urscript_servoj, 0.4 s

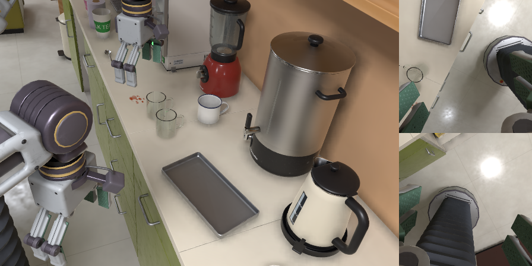R joints 102 23 -86 96 -78 97 -105, 508 12 342, 0 0 -100, 0 -100 0, 112. L joints 16 121 -1 120 123 -87 25, 405 417 395, 2 0 -100, -1 -100 0, 112. Torso joints 466. Camera 797 -277 873, -24 73 -64, 93 37 8
servoj([1.7877, 0.3975, -1.4990, 1.6804, -1.3551, 1.7015, -1.8370]) # right
rq_move(0) # right
servoj([0.2776, 2.1052, -0.0230, 2.1025, 2.1418, -1.5271, 0.4309]) # left
rq_move(0) # left
set_torso([0.466])

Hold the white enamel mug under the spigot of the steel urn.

servoj([0.2759, 2.0532, -0.0121, 2.1046, 2.0679, -1.5328, 0.4384]) # left
